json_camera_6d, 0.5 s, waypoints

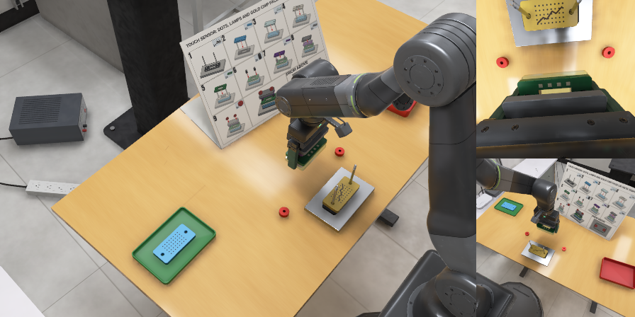R 162 -21 1238, 1 61 80, -65 61 -46, 98. Base. Camera 1863, 0 -60 -80
{"arm": {"position": [0.162, -0.021, 1.238], "rotation": [0.760, 0.513, -0.399, -0.650, 0.608, -0.457], "gripper": 0.098}, "base": [0.000, 0.000, 0.000]}

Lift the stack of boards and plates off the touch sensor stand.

{"arm": {"position": [0.150, 0.015, 1.302], "rotation": [0.766, 0.510, -0.391, -0.643, 0.613, -0.459], "gripper": 0.090}, "base": [0.000, 0.000, 0.000]}
